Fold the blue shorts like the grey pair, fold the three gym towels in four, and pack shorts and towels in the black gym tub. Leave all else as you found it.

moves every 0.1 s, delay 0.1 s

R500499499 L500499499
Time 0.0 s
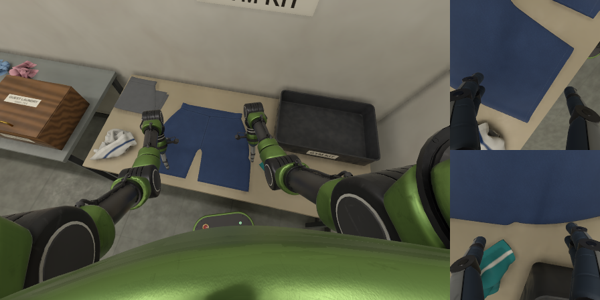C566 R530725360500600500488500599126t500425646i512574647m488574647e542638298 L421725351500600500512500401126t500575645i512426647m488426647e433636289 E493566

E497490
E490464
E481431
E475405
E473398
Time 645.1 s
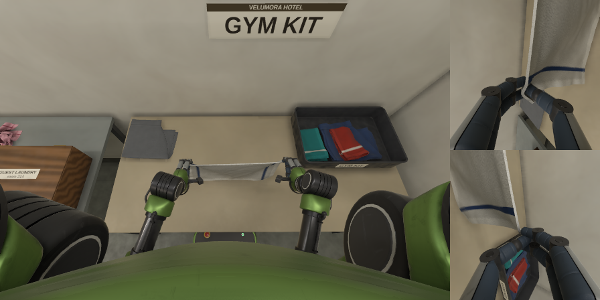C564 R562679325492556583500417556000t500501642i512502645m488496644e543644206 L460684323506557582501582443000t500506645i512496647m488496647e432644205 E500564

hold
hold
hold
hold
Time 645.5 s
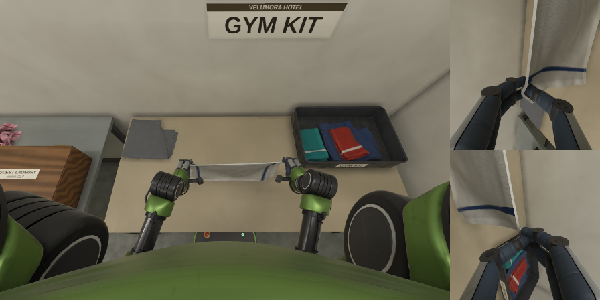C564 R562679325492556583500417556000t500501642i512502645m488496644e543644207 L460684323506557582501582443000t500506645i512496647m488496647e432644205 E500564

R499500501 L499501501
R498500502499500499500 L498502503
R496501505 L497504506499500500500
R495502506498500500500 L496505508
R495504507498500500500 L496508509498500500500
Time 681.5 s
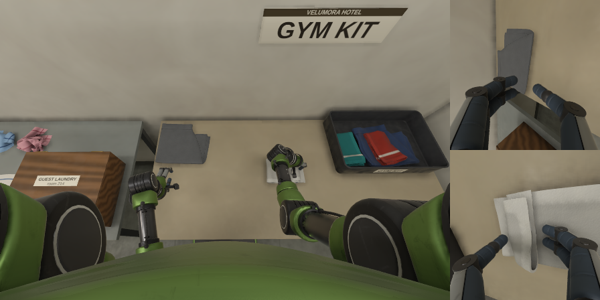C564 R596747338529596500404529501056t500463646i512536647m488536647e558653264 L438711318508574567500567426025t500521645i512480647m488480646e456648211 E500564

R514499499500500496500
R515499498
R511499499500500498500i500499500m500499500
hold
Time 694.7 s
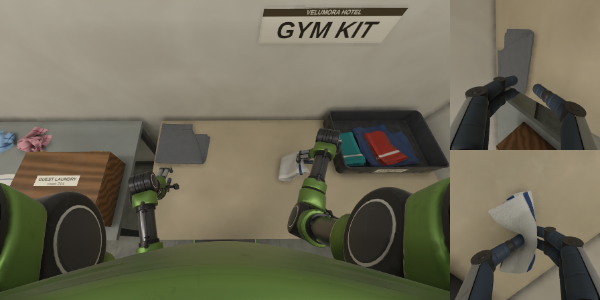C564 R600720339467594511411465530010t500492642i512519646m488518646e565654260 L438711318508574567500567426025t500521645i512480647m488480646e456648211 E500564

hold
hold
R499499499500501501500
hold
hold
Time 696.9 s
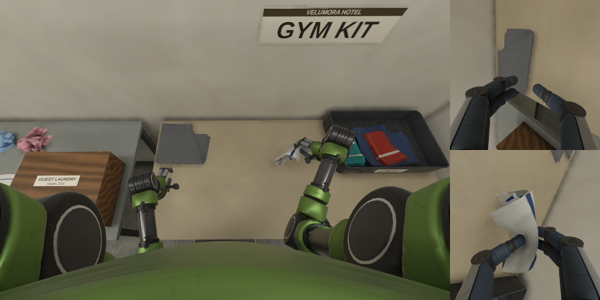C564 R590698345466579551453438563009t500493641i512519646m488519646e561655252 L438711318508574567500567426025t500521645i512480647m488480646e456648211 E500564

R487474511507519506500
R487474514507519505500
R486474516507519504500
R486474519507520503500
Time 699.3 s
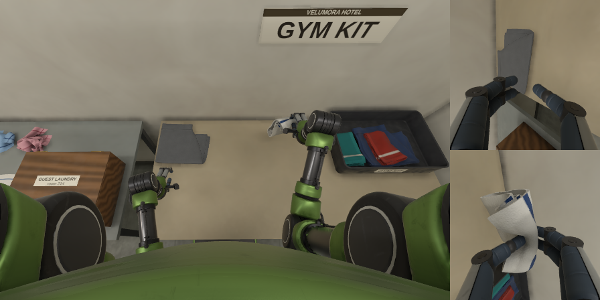C564 R578674364497561579501421562008t500493641i512519646m488519646e559655253 L438711318508574567500567426025t500521645i512480647m488480646e456648211 E500564

B500480500
B500470500
B500462500
B501454500
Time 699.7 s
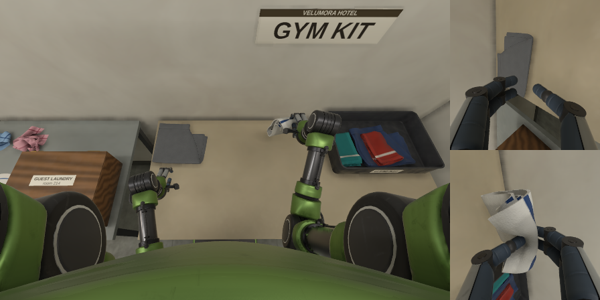C564 R572672363497561579500421562008t500493641i512519646m488519646e556654251 L433711315508574567501567426025t500521645i512480647m488480646e453648208 E500564

B501448500
B501443500
R500499499 B500439500
B500435499
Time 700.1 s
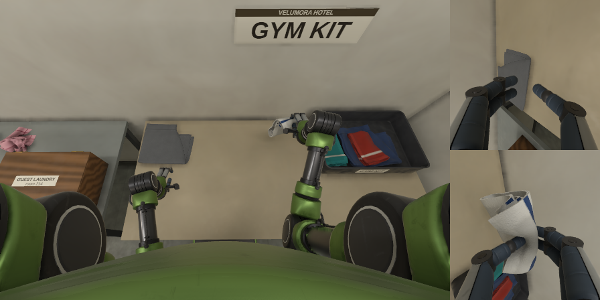C563 R578674371496561579499421562008t500493641i512519646m488519646e562655259 L440711322506574567501567426025t500521645i512480647m488480646e460649215 E500564

B500433499
B501432500
B501433500
B501435500
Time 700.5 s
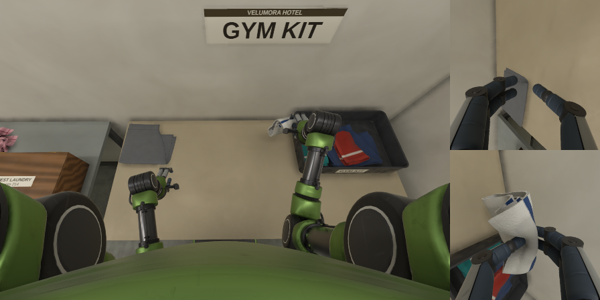C564 R579677370496561579500421561008t500493641i512519646m488519646e562658258 L440714322507574567501567426025t500521645i512480647m488480646e459652215 E500564

B500439500
B500443500
B500448500
B501455500
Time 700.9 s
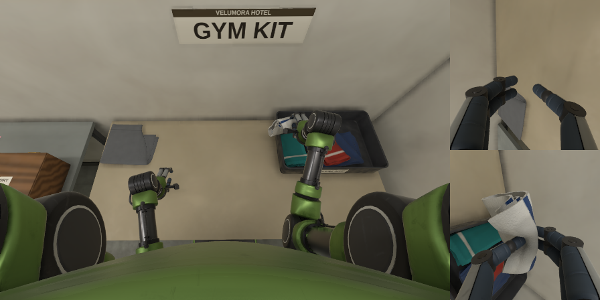C564 R576673366495562579500421562008t500493641i512519646m488519646e559654254 L437710317506574567501567426025t500521645i512480647m488480646e457647210 E500564

B500463500
B500471499
B500480500
B501489500
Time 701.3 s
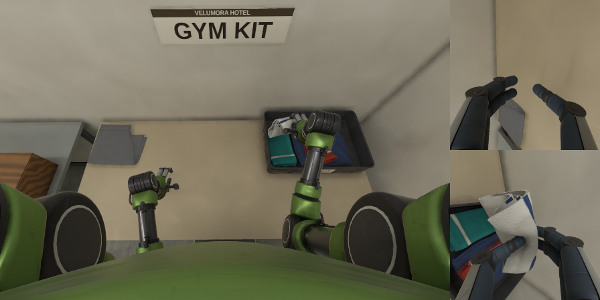C564 R577671367496561579500421562008t500493641i512519646m488519646e558653255 L437709320507574567500567426025t500521645i512480647m488480646e455646213 E500564

hold
hold
hold
hold
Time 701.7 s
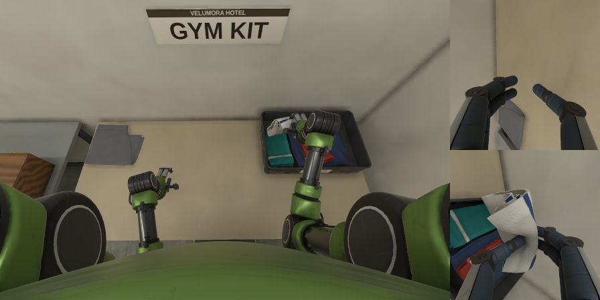C565 R574671365498561579501421561008t500493641i512519646m488519646e555652253 L434708320508574567499567426025t500521645i512480647m488480646e451646212 E500564

hold
hold
hold
hold
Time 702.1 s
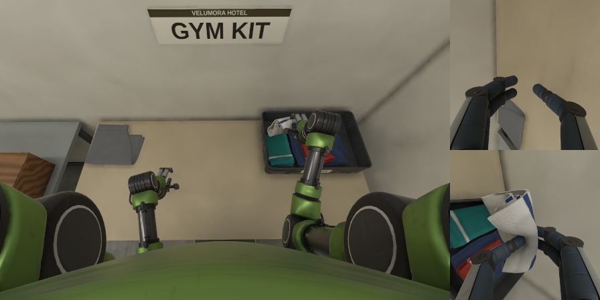C564 R578674368496561579500421562008t500493641i512519646m488519646e561656256 L439712320507574567501567426025t500521645i512480647m488480646e458649213 E500564

hold
hold
hold
hold
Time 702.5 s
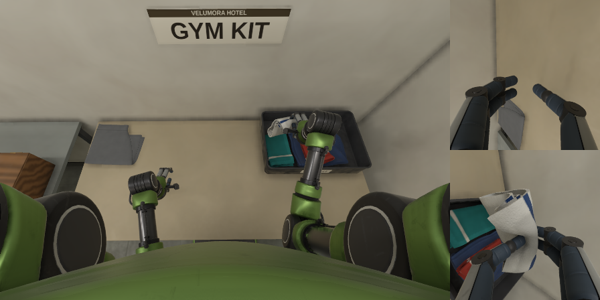C564 R577674368496561579500421562008t500493641i512519646m488519646e560656256 L438712320507574567501567426025t500521645i512480647m488480646e457649213 E500564

hold
hold
hold
hold
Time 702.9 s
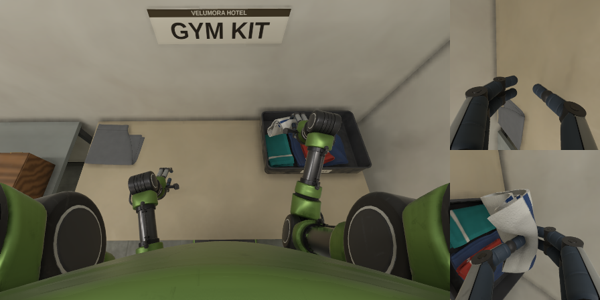C564 R578674368496561579500421562008t500493641i512519646m488519646e560656256 L438712320507574567501567426025t500521645i512480647m488480646e457649213 E500564

hold
R500500500
R501501502
R503502504
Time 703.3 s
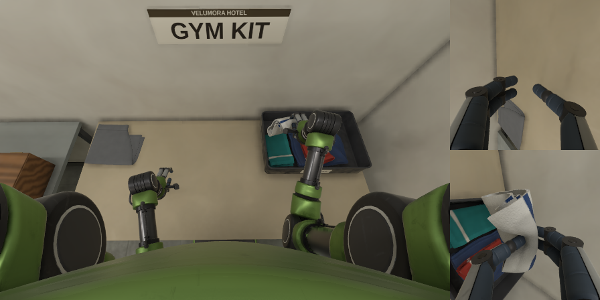C564 R578675368496561579500421562008t500493641i512519646m488519646e560656256 L438712320507574567501567426025t500521645i512480647m488480646e457649213 E500564

R503502506
R504503507499501500500
R504504509
R505505510
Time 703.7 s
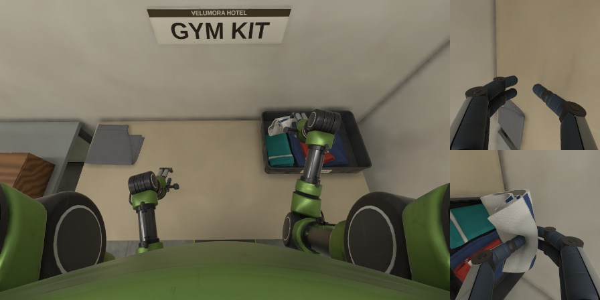C564 R579676370496562579500421562008t500493641i512519646m488519646e561656258 L438712320507574567501567426025t500521645i512480647m488480646e457649213 E500564

R505507512
R505508513499501500500
R506509514
R506510515499501500500
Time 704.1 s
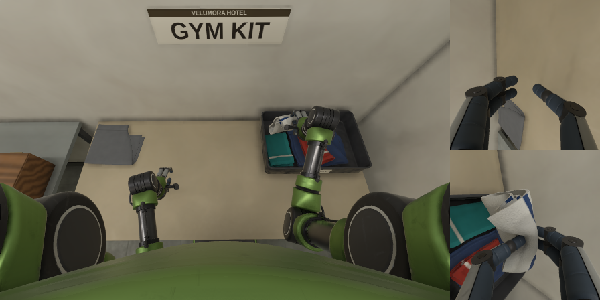C564 R580678374497562578500422562008t500493641i512519646m488519646e562655262 L438712320507574567501567426025t500521645i512480647m488480646e457649213 E500564

R506511515499501500500
R506512516
R505513515499502499500
R504513516499502499500
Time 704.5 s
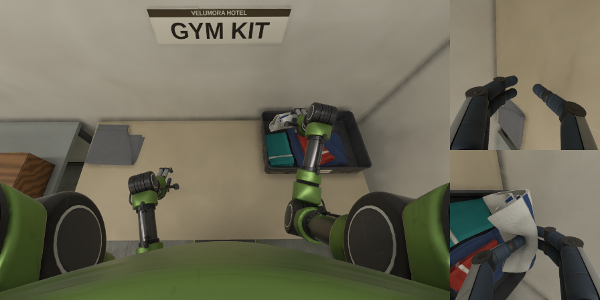C564 R582682380498564577500423564008t500493641i512519646m488519646e563654267 L438712320507574567501567426025t500521645i512480647m488480646e457649213 E500564

R503514515
R502514515499501500500
R502516514498501500500
R501516514497501500500
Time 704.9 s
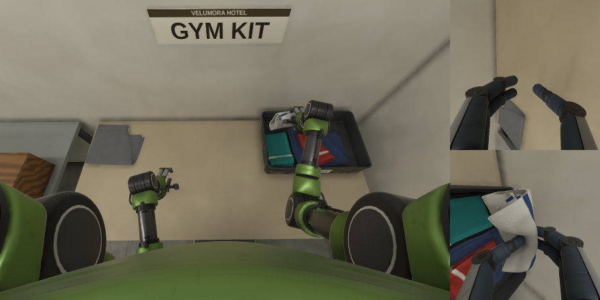C564 R584687386499565576500424565008t500493641i512519646m488519646e564653272 L438712320507574567501567426025t500521645i512480647m488480646e457649213 E500564

R500517514497501500500
R500517514497501500500
R499518514497500500500
R499519514496500500500
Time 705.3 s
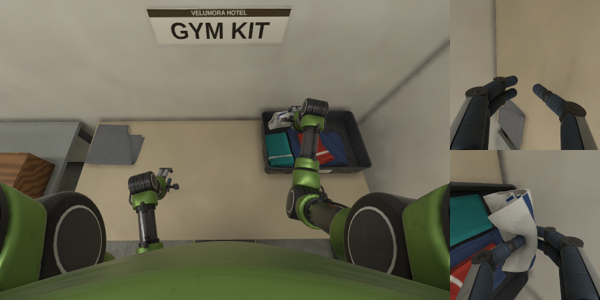C564 R584693390500567574500426567008t500493641i512519646m488518646e565651278 L438712320507574567501567426025t500521645i512480647m488480646e457649213 E500564

R499520513496500500500
R500520511496501500500
R500520509497501501500
R500520506496501501500
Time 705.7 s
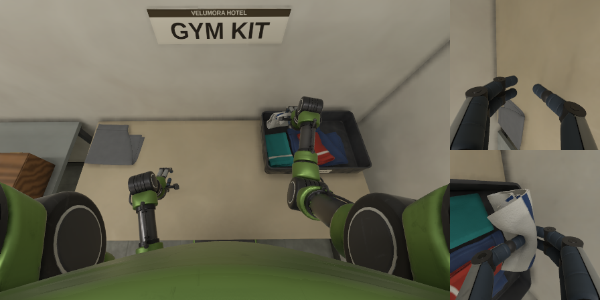C564 R584701396500571571500429571009t500493641i512519646m488518646e566649284 L438712320507574567501567426025t500521645i512480647m488480646e457649213 E500564

R500521503496500500500
R500521499495500500500
R500522497495500500500
R499522495494501500500
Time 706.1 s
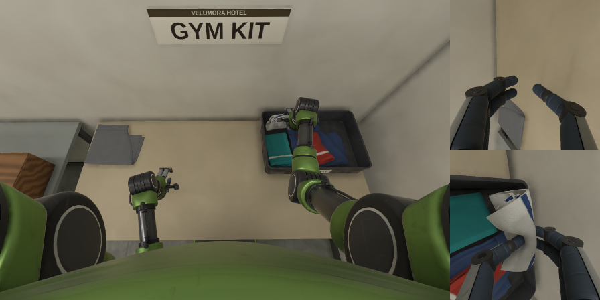C564 R584709397500574567500433574009t500493642i512519646m488518646e567646289 L438712320507574567501567426025t500521645i512480647m488480646e457649213 E500564

R499522493494501500500
R499520491493501500500
R500518490492500500500
R500516487491500500500
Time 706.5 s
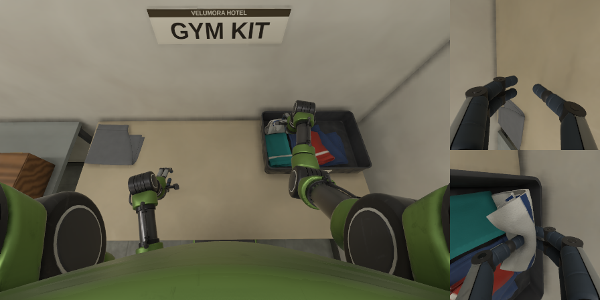C564 R584716396500578562500438578009t500492642i512518646m488518646e567645291 L438712320507574567501567426025t500521645i512480647m488480646e457649213 E500564

R500516484490500500500
R500515482490500500500
R500514481490500500500
R500513480491501500500
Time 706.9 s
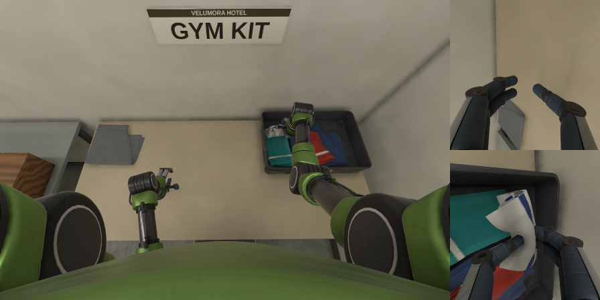C564 R584723391500585553500447585009t500492642i512518646m488517646e568643294 L438712320507574567501567426025t500521645i512480647m488480646e457649213 E500564

R500513480491501500500
R499513480491501500500
R499513481491500500500
R499513481491500500500
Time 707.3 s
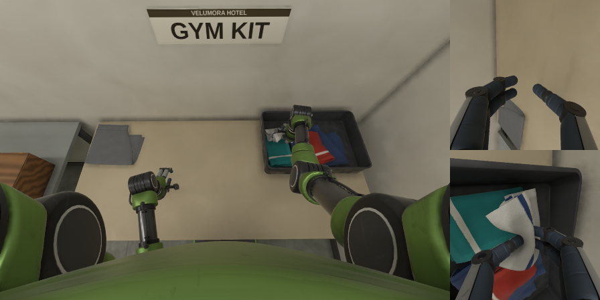C564 R584728384500590544500456590009t500491642i512518646m488517646e568643295 L438712320507574567501567426025t500521645i512480647m488480646e457649213 E500564

R500513480491500500500
R500512480491500500500
R500510480492500500500
R500509482493500500500
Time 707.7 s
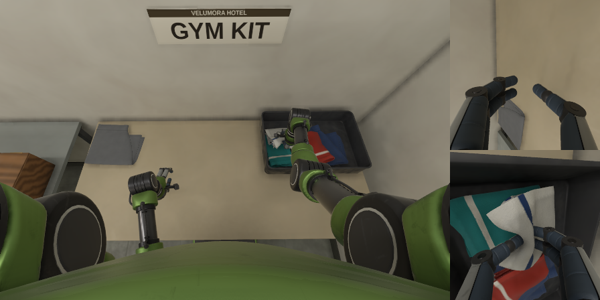C564 R584733378500594534500466594009t500491643i512517645m488516645e568642296 L438712320507574567501567426025t500521645i512480647m488480646e457649213 E500564

R500508482494500500500
R500507483494500500500
R500506484495500500500i500478491
R500505486496500500500t500525485
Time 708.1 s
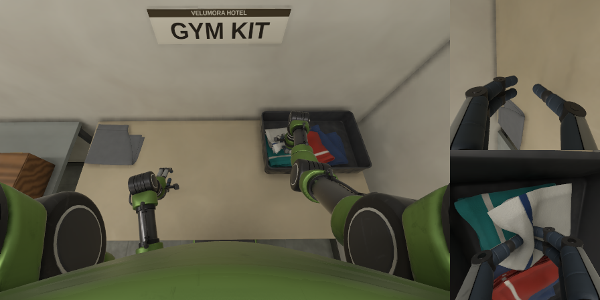C564 R584735372500596528499472596009t500491643i512517645m488516645e568642296 L438712320507574567501567426025t500521645i512480647m488480646e457649213 E500564

R499505487496501500500
R499504489
R499503490497500500500
R500502491
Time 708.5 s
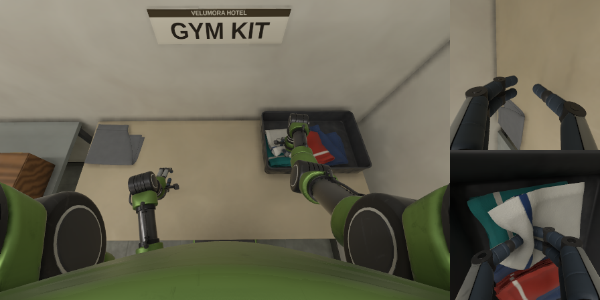C564 R584738367500597523500477597009t500491643i512517645m488516645e568643295 L438712320507574567501567426025t500521645i512480647m488480646e457649213 E500564

R500501493498500500500
hold
hold
hold
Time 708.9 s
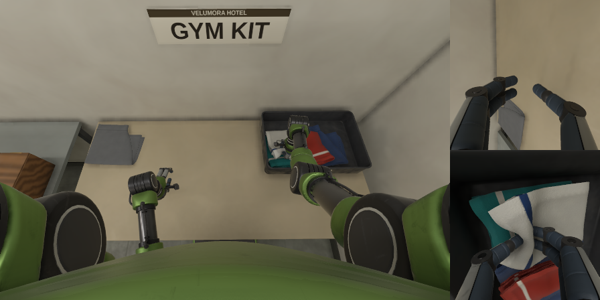C564 R584739365500598521500479598009t500490643i512517645m488516645e568643294 L438712320507574567501567426025t500521645i512480647m488480646e457649213 E500564

R499500498499500500500
R499502498498500500500
R498504497497500500500
R498505497497500500500
R498506497497500500500
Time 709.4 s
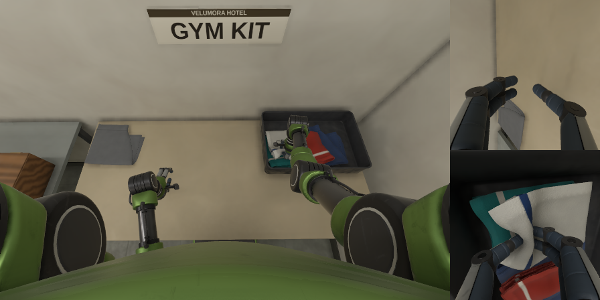C564 R584740365500598519500481598009t500490643i512517645m488516645e568642296 L438712320507574567501567426025t500521645i512480647m488480646e457649213 E500564

R498506498497500500500
R499507498496500500500
R499507498496500500500
R500507499496500500500
